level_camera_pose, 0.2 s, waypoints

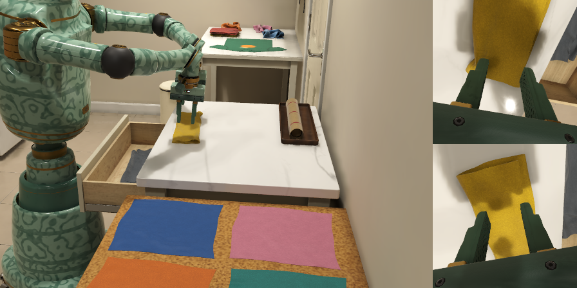R -93 562 1567, -7 100 1, -100 -7 4, 36. L -90 562 1764, -6 100 1, -100 -6 5, 38. Base. Camera 1461, 1 38 92, 100 -2 0
R477641642493600501400493504036 L477640691494600501400494505038 B500500500

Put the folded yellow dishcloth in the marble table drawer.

R473642642493600501400493504036 L474642691494600501400494505038
